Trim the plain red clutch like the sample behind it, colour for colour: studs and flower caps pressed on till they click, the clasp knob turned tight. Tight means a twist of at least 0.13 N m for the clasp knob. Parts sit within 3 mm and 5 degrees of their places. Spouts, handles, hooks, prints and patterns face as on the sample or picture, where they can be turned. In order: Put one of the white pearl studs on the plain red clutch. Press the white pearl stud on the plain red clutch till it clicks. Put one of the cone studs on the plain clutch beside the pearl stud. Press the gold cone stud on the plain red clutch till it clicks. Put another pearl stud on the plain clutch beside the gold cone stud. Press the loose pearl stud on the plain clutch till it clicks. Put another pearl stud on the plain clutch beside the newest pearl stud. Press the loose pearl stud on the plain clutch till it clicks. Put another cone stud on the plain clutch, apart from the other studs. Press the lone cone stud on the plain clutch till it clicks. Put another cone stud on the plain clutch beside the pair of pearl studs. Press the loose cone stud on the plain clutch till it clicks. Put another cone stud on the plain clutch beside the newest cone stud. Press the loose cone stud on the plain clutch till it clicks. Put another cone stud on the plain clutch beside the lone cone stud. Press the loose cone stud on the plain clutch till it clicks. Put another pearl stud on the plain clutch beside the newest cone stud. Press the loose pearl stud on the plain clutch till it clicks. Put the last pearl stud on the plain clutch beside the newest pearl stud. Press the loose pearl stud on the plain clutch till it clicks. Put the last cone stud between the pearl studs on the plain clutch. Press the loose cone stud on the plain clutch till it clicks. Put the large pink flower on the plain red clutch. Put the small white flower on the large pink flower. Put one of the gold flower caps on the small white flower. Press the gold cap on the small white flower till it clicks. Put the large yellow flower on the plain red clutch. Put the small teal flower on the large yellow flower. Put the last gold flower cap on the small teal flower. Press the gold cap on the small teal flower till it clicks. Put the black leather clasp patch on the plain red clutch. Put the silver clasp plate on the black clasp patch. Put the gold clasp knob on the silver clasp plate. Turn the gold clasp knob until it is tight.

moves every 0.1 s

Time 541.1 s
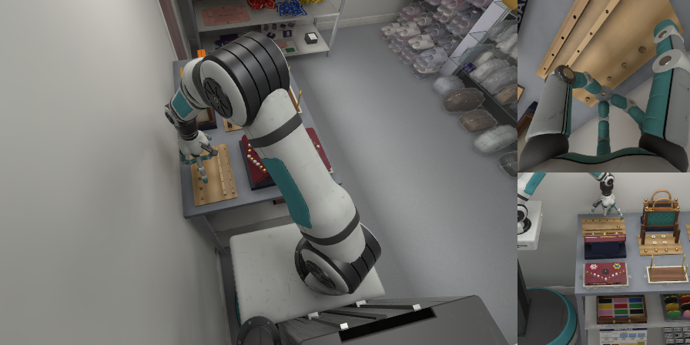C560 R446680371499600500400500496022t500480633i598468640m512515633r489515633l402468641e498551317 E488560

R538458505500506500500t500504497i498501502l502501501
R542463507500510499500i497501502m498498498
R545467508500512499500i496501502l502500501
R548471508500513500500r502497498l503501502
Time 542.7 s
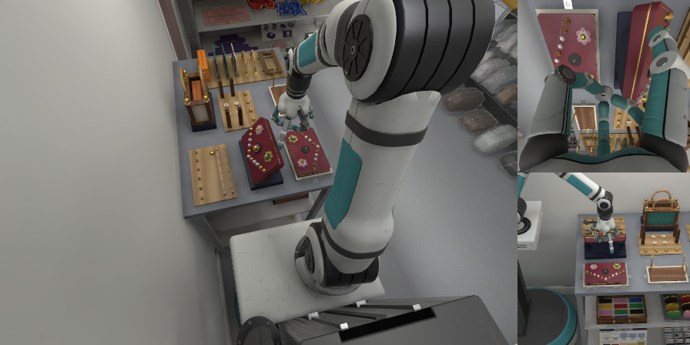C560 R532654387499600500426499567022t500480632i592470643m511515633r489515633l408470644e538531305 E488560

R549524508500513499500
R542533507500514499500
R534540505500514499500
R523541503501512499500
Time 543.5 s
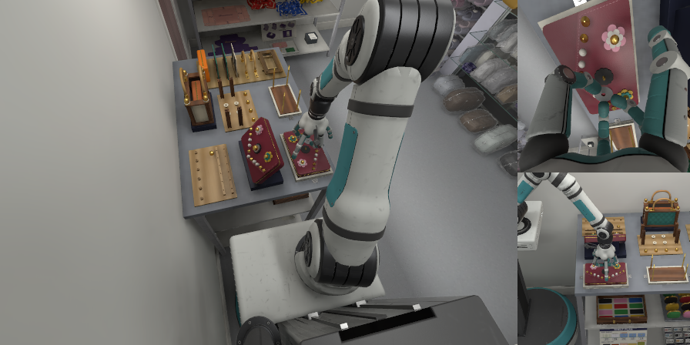C560 R551680391500600500445500584022t500480632i592470643m511515633r489515633l408470644e546541323 E488560

R500503499
hold
hold
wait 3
R500500498
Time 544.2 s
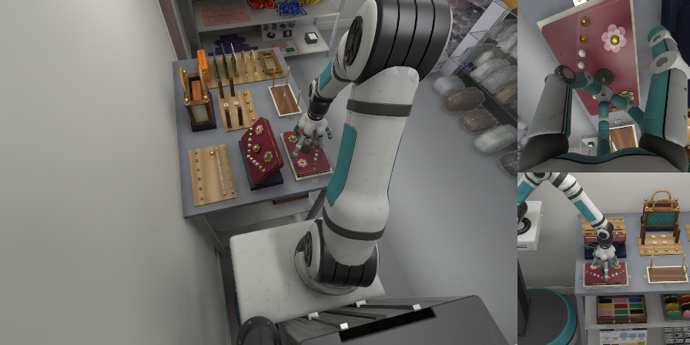C560 R551681391500600500445500584022t500480632i592470643m511515633r489515633l408470644e545541323 E488560

hold
R500499499
hold
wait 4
R500505499
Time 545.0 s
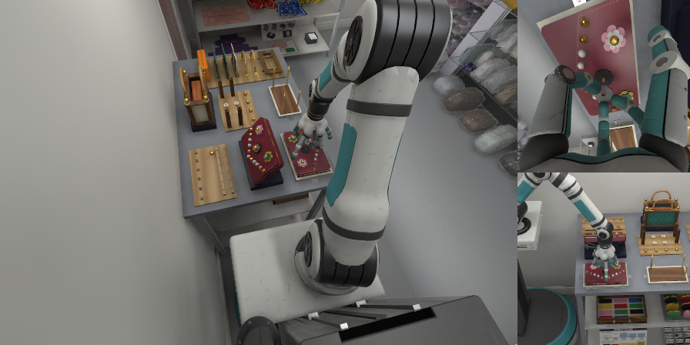C560 R550681391500600500445500584022t500480632i592470643m511515633r489515633l408470644e545541323 E488560

R500510499
R500513499
R500513500
R500512499
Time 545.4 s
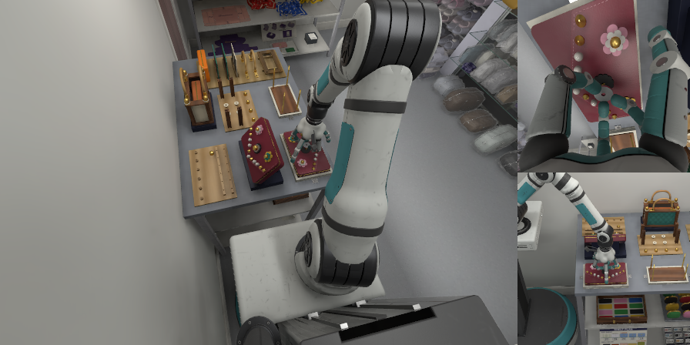C560 R550687391500600500445501584022t500480632i592470643m511515633r489515633l408470644e546544327 E488560

R501510499
R501506499
R501503499
R500501499
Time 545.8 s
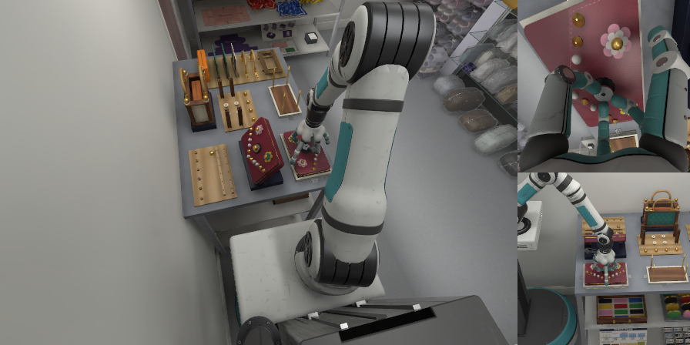C560 R550689391500600500445500584022t500480632i592470643m511515633r489515633l408470644e546546329 E488560

hold
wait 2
R501500499
R501501499
R501502499
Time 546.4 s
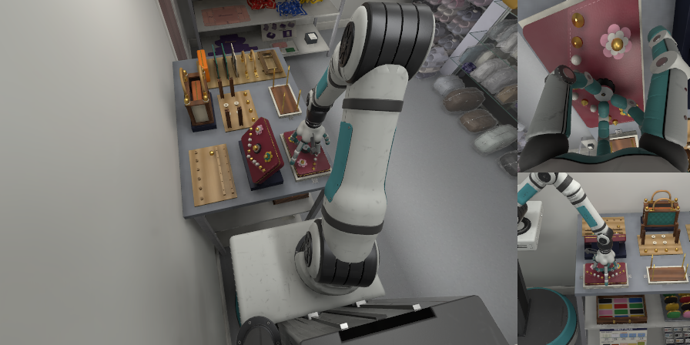C560 R550690390500600500445500584022t500480632i592470643m511515633r489515633l408470644e546546329 E488560

hold
R501501499
R500502499
hold
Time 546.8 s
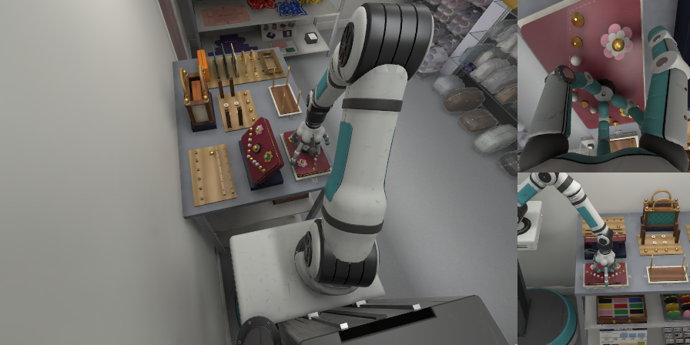C560 R550691391500600500445500584022t500480632i592470643m511515633r489515633l408470644e546546330 E488560

hold
hold
R501501499
R500502499
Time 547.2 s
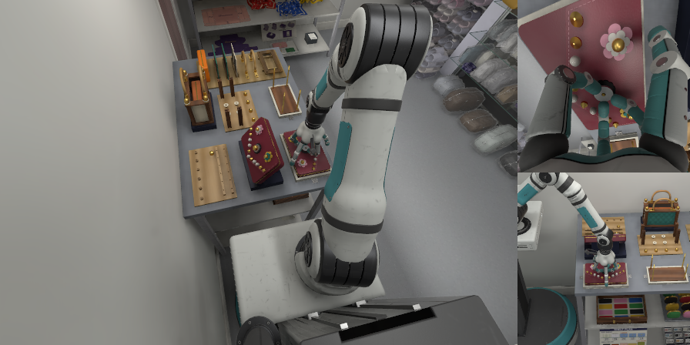C560 R550691391500600500445500584022t500480632i592470643m511515633r489515633l408470644e546547330 E488560

R500502499
R500501499
hold
R501500499t500503498i499500500m500497499r501498498l501500500
Rt500501499i499500500m500499499r501499499l501500500
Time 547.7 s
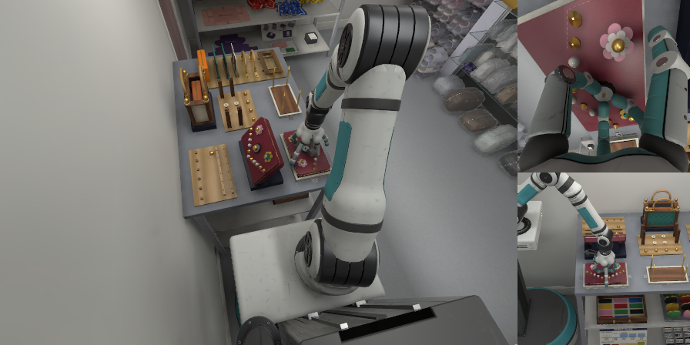C560 R550692391500600500445500584022t500480632i592470644m512515633r489515633l408470644e546547331 E488560

Rt500499500i501500500m500501500r500501500l499500500
R500499499i501500500m500501500l499500500
Rt500498500m500502500r499501500
Rt500496500i508497495m502503500r497504500l492497495
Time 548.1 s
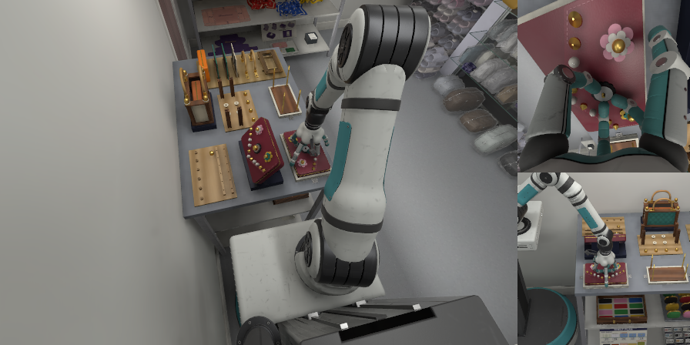C560 R550692390500600500445500584024t500479632i592470643m512516633r489516633l408470644e546547331 E488560

Rt500495500i513496492m503505500r496505500l487496492
Ri513496492l487496492
Ri510497493l488496491
Ri509497493l492497493
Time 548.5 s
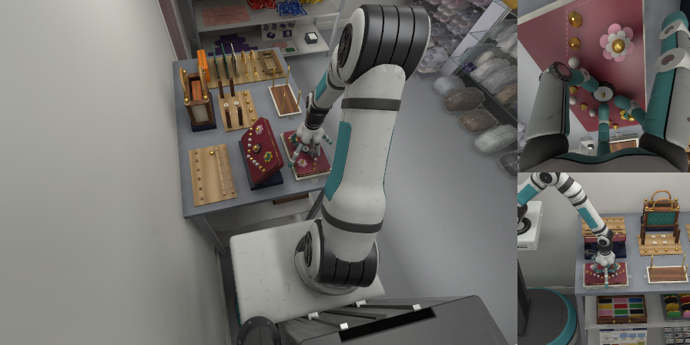C560 R550692390500600500445500584035t500475632i606466635m515520633r485520633l393465635e546547331 E488560

hold
Ri504498496l496499496
hold
Ri501500499
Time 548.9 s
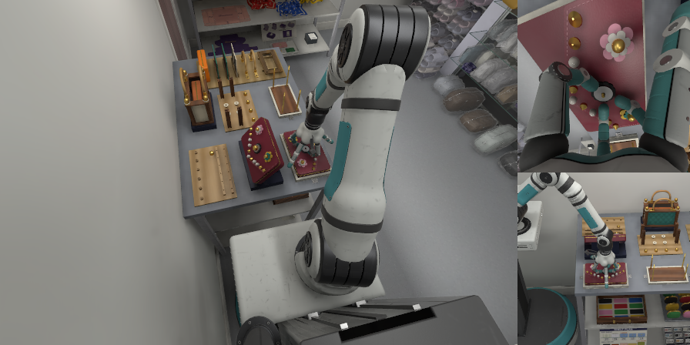C560 R550692390500600500445500584035t500474632i610464631m515521633r485521633l391464633e546547331 E488560

Rl498499498
Ri503499498
R500497499i504499496
R500494499i502499498l496499496
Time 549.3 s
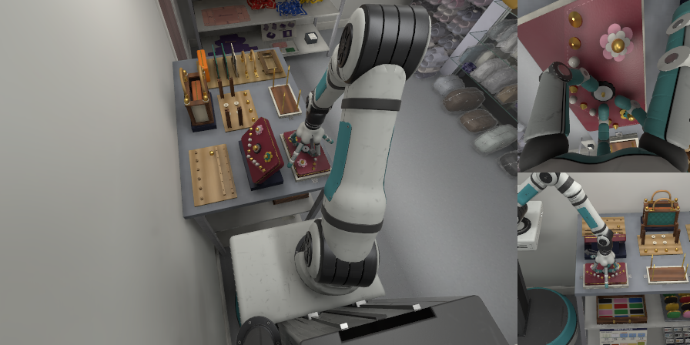C560 R550692390500600500445500584035t500474632i612464630m515521633r485521633l391464633e546547330 E488560

R501490499
R501487499
R501484499l498499498
R500484499
